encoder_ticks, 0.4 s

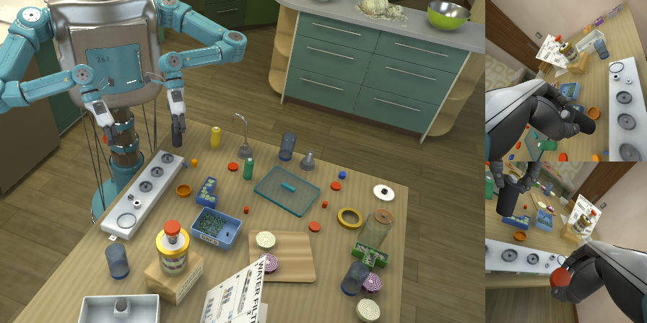R joints 66 37 -74 129 37 -92 72, 413 -98 234, 0 0 -100, 99 17 0, 34, tips 16 18 124, 21 68 125, 4 67 124. L joints 80 41 -83 122 46 -87 79, 456 131 257, 0 0 -100, -100 2 0, 30, tips 15 -22 124, 21 -67 126, 4 -67 125. Torso joints 436. Base. Camera 1503 -185 1146, -63 36 -69, 42 90 9
2799,2472,1206,3513,2468,997,2871,34,16,18,124,21,68,125,4,67,124,2964,2516,1103,3438,2567,1063,2943,30,15,-22,124,21,-67,126,4,-67,125,436,0,0,2048

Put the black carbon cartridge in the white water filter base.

2799,2472,1206,3513,2468,997,2871,20,17,40,119,20,55,122,4,60,122,2887,2386,1046,3368,2451,1070,3002,15,18,-49,116,21,-49,119,5,-59,123,436,0,0,2048
